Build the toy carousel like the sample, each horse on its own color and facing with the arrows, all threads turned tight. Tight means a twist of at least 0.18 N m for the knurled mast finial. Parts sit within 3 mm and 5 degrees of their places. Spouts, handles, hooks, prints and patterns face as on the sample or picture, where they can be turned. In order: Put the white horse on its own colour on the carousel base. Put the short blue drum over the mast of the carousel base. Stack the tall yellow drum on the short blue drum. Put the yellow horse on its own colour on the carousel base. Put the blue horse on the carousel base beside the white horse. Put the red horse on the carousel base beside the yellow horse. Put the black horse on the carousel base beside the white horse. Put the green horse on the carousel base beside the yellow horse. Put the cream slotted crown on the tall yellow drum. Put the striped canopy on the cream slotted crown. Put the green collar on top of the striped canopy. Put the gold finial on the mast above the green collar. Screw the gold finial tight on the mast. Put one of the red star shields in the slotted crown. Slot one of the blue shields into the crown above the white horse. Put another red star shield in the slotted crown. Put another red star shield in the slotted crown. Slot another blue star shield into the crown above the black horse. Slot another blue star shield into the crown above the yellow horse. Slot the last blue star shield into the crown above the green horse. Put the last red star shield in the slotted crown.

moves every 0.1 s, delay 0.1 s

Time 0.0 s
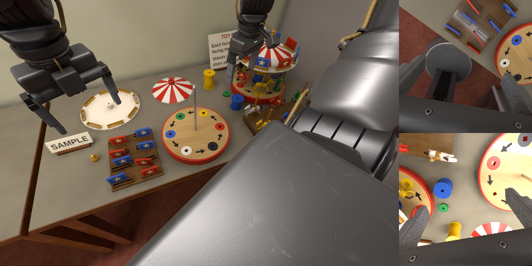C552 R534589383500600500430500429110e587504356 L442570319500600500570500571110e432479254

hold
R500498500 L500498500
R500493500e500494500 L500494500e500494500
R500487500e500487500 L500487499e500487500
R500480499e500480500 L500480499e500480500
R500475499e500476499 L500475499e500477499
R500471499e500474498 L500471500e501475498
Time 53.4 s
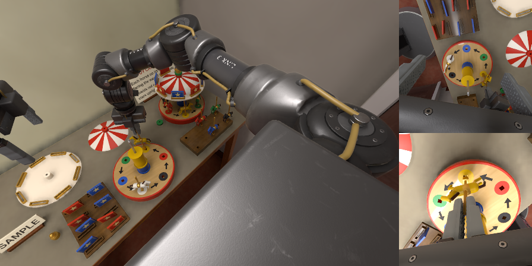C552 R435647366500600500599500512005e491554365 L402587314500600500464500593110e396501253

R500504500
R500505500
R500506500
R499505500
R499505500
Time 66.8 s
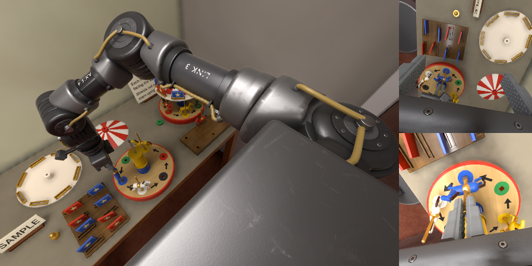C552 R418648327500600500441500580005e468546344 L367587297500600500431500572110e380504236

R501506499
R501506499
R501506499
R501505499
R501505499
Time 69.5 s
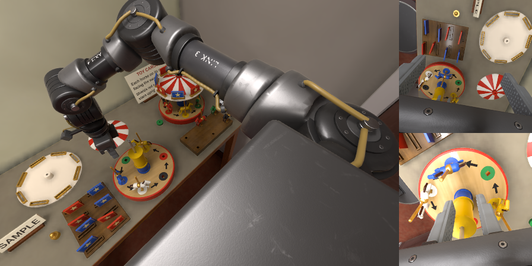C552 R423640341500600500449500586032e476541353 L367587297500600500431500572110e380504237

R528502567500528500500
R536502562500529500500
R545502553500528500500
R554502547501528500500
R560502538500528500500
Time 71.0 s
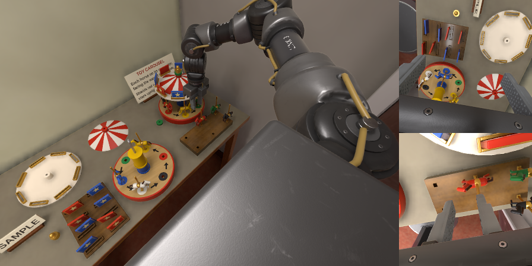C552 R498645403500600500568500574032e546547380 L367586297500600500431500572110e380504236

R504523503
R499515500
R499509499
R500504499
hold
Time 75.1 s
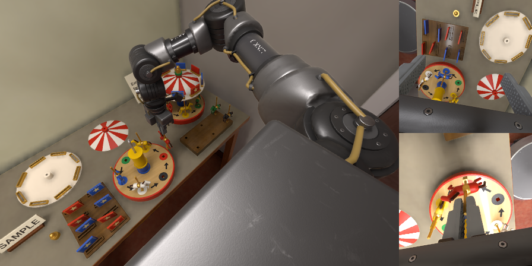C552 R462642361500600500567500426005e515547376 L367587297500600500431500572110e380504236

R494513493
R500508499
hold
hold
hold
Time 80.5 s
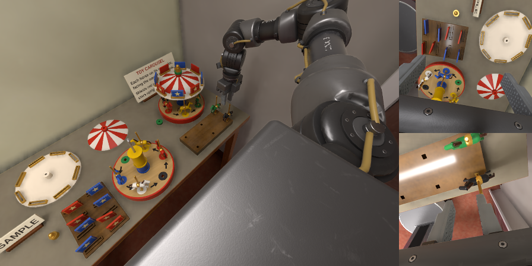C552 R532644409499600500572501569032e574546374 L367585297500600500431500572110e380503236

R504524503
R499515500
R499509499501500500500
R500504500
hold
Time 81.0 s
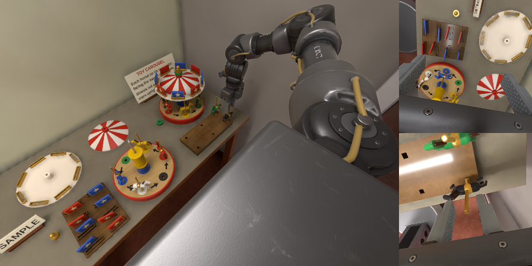C552 R536656411500600500570500572032e572552375 L367587297500600500431500572110e380504236

R500500500
hold
hold
R501500500
R503500501500499500468
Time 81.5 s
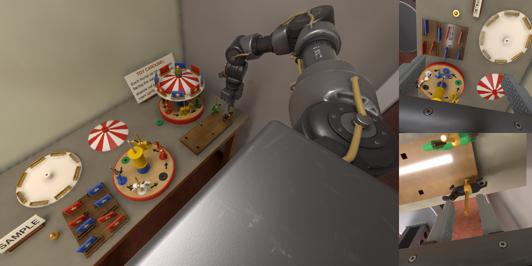C552 R536656411500600500570500572032e572552375 L367587297500600500431500572110e380504236

hold
hold
hold
hold
hold
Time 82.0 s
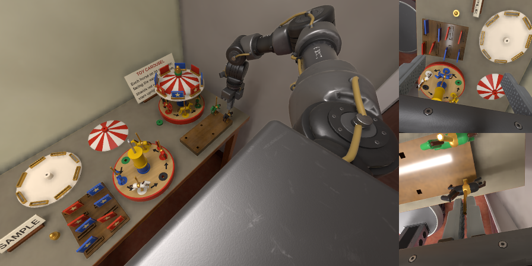C552 R537656412500600500569500572005e572553375 L367587297500600500431500572110e380504236

hold
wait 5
R500489500
R499477499
R497465497500501501500
R492462491500503500500
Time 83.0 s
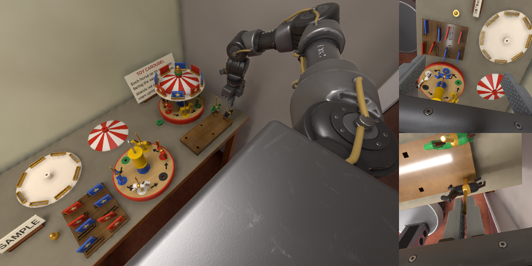C552 R536651411500600500569500572005e574551374 L367587297500600500431500572110e380504236

R478466477500512500500
R464475463500523500500
R456485454500536500500e488493504
R454491453499546500500e479495507
R454494453499553500500e474496509
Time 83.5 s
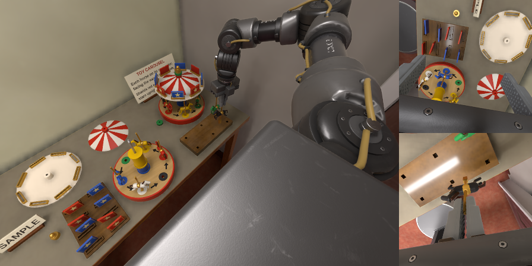C552 R522639397500600501590499543005e575547374 L367587297500600500431500572110e380504236

R456495453499555500500e470500509
R456495454500556501500e466499509
R457495454499555500500e461499509
R456495454499555500500e455498508
R456496454499555500500e448496505
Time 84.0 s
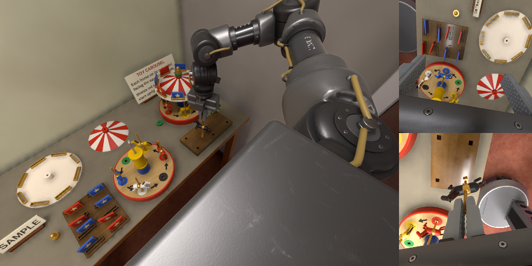C552 R501637375500600500589500455005e559546378 L367587297500600500431500572110e379504236

R455497454500556500500e443491503
R456499454500556500500e438489499
R457501454500556500500e436490495
R456504454500555501500e435498490
R455508453500551501500e436507487
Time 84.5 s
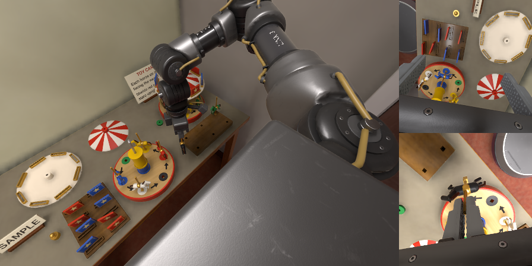C552 R480636352501600500518500402005e531542379 L367587297500600500431500572110e380504236

R455513453499545501500e436513482
R461518459499533500500e444519481
R470522468500520500500e456521484
R483521481
R494516493
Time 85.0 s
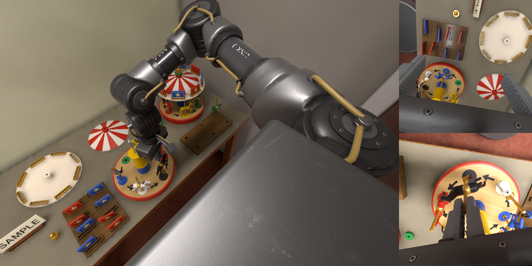C552 R462644333501600500462500408005e503548371 L367587297500600500431500572110e380504237

R501509500
hold
hold
hold
hold
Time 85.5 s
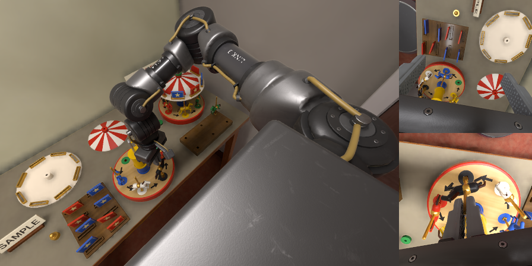C552 R461648332500600500461500408005e499552370 L367587297500600500431500572110e380504236

R500500499500501500500
R500501500
R500502500
R500504500
R500505500
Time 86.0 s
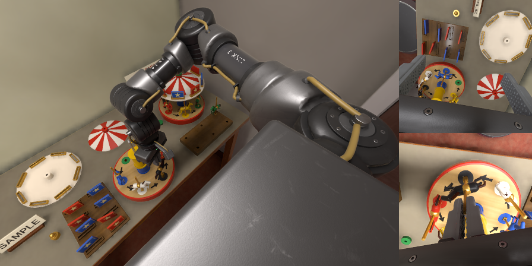C552 R461648332500600500460500408005e499552370 L367587297500600500431500572110e380504236

R500506500
R500505501
R500506501
R501505501
R501506500
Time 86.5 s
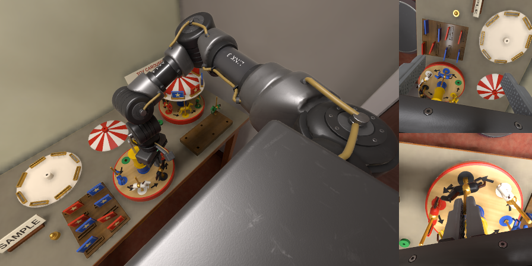C552 R461652332500600500460500408005e500555370 L367587297500600500431500572110e380504236

R500506500
R500506500
hold
R501502501
hold
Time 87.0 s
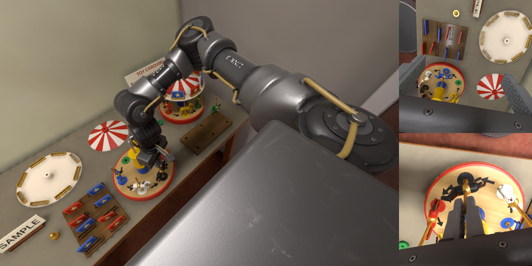C552 R461654332500600500460500408005e499557370 L367587297500600500431500572110e380504237

hold
hold
R501501500
R500501500500500499527
hold
hold
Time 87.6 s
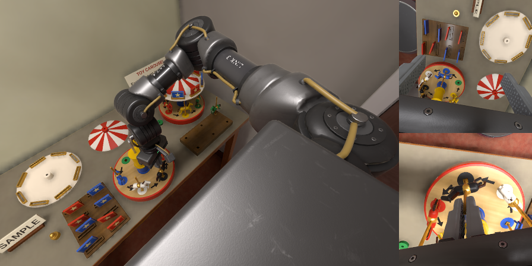C552 R461654332500600500460500408005e500557370 L367587297500600500431500572110e380504236

R501500500
hold
hold
R500498500
R500489500
R501478501
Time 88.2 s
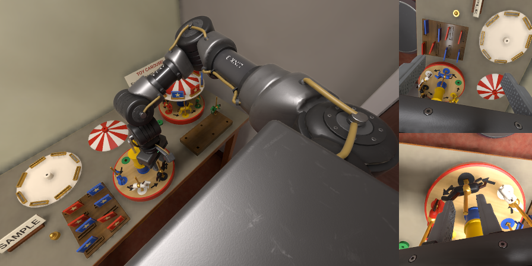C552 R461654333501600500460500408032e499557369 L367587297500600500431500572110e380504236

R506469509
R514468520500501500500e524472511
R525476538500503500500e542476517
R535487552500505500500e558486520
R540497561500506500500e564494518
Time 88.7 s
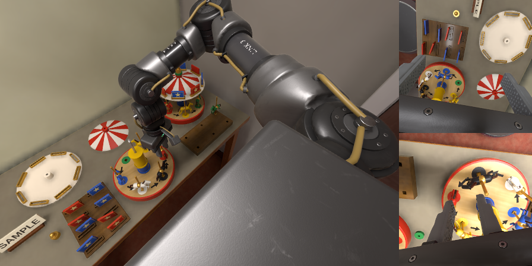C552 R468641343501600500458500409032e509546374 L367587297500600500431500572110e380504237

R541501562500507500500
R540502562500508500500
R540502561500508500500
R540502561501508500500e547500501
R541502561501508500500e541497499
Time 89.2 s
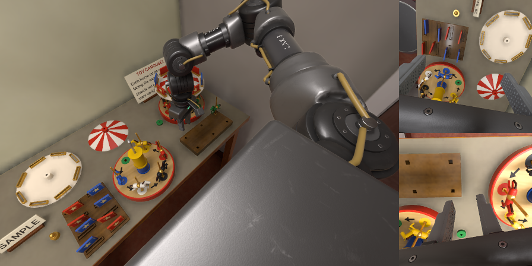C552 R487641373500600499447499415032e538545380 L367587297500600500431500572110e380504236

R541502562501508500500
R540502562500508500500
R540502561500508500500
R540503561501508500500
R540504561501507500500
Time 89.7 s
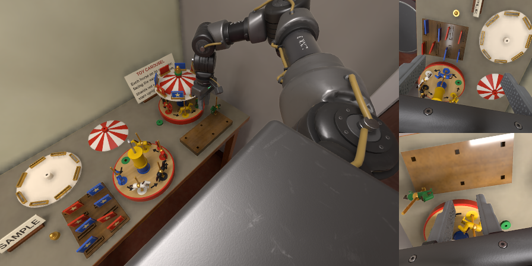C552 R506642403500600499436499423032e555546379 L367587297500600500431500572110e380504236

R538508558501505499500e493506502
R530519547501503499500e484512502
R519529531e482519502
R509531515501501500500e487519501
R502525505
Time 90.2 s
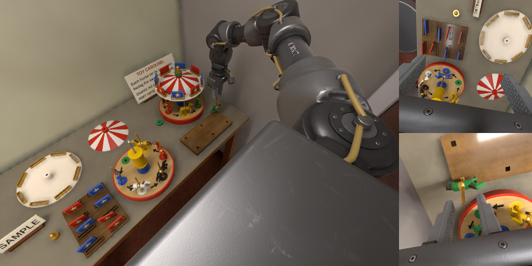C552 R521650425500600499431500427032e552551379 L367587297500600500431500572110e380504236

R499515501
R499510499
hold
hold
hold
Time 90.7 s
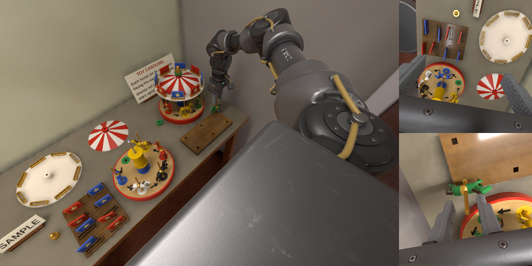C552 R521657426500600500431500428032e549556380 L367587297500600500431500572110e380504236

hold
hold
hold
R501500500500500500468
hold
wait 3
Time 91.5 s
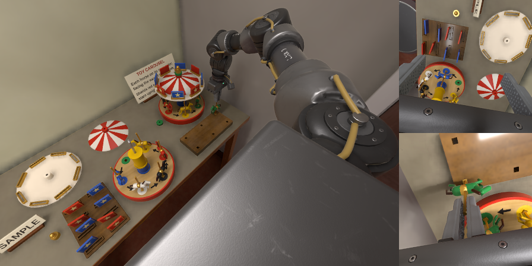C552 R522657426500600500431500428005e549556379 L367587297500600500431500572110e380504236

hold
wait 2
R499488499
R499476499
R497465497
R493461492
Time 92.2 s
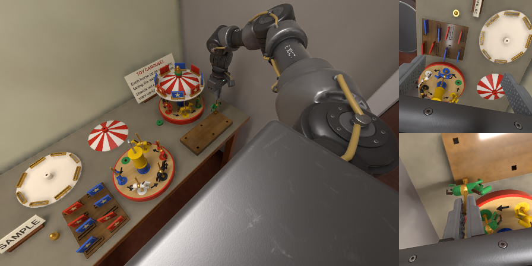C552 R521651426500600500431500428005e551553379 L367587297500600500431500572110e380504236

R479462480500499500500
R465467468500498500500
R454474458500497500500e495482500
R450479454499497500500e487486501
R448482453499496500500e478487501
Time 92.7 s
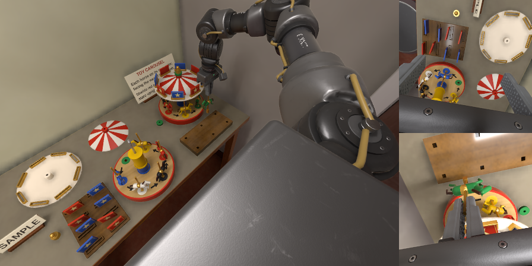C552 R507636413500600501433501426005e554545379 L367588297500600500431500572110e380504236

R449484452499495500500e474491501
R449483453500494500500e469490500
R448483452500494500500e462483498
R449484452499494500500e457481496
R449483453499495500500e456482494
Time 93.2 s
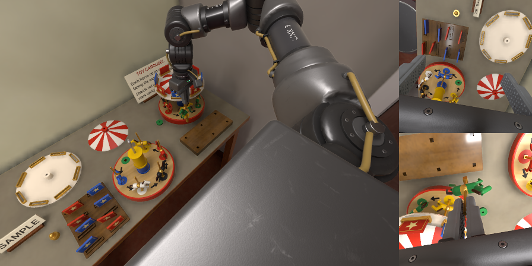C552 R482627390500600501440501420005e540537379 L367586297500600500431500572110e380503236

R448483453500495500500e453487492
R448483454500495500500e451487489
R446483457499494500500e446480483
R443483462499494500500e444480478
R440483467500494500500e442485474
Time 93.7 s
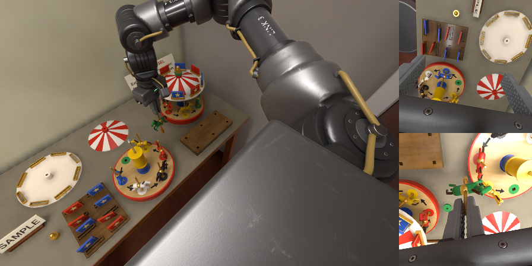C552 R457620368501600500447500415005e516530374 L367587297500600500431500572110e380504236

R437483470500495501500e443491471
R435486474500495501500e442494466
R436493478500495501500
R442512482500494500500
R451532485501495500500
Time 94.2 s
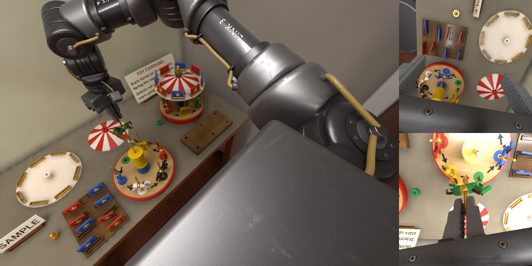C552 R427614355500600499455500411005e488525359 L367587297500600500431500572110e380504236

R469553490501496500500
R485563496501497501500
R498562501500498501500
R502553502 L502499501
R503536501
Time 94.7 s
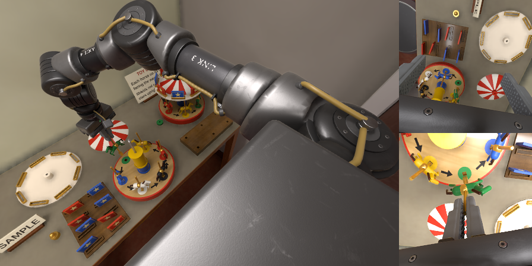C552 R415639351500600500460500408005e472543348 L367587297500600500431500572110e380504236

R501521500
R500509500
hold
R501500500
hold
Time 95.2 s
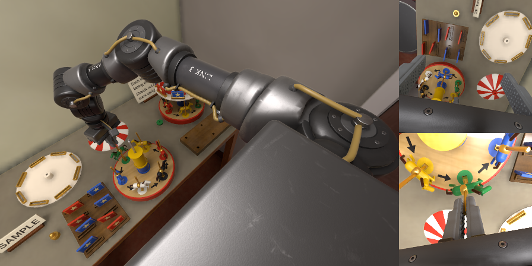C552 R415647351500600500460500408005e471551348 L367587297500600500431500572110e380504237

hold
hold
hold
R500500500
R501502500500501501500
R501504500
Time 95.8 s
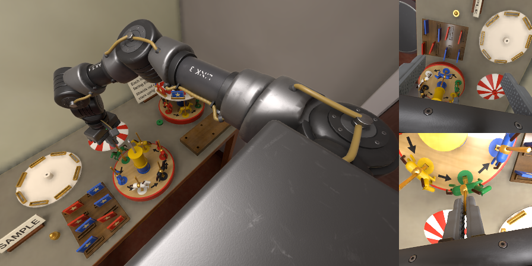C552 R416647351500600500460500408005e471551348 L367587297500600500431500572110e380504236

R501505500
R499505500
R499506499
R500506498
R500506499
